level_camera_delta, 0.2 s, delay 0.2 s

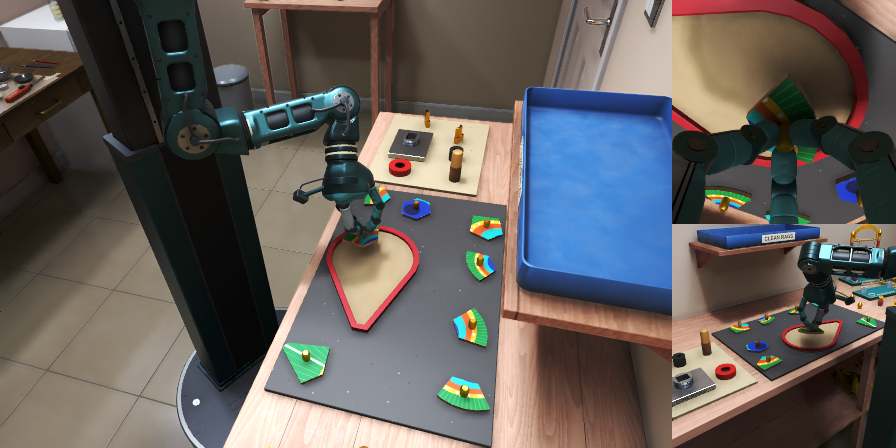R 15 645 722, 23 97 -6, 29 -1 96, 9, tips 0 -12 152, 11 7 152, -11 6 152. Base. Camera 723, -4 66 75, 100 6 0

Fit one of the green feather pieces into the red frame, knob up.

R493524529501502503491t500512494i485491490m516491490 B500500500
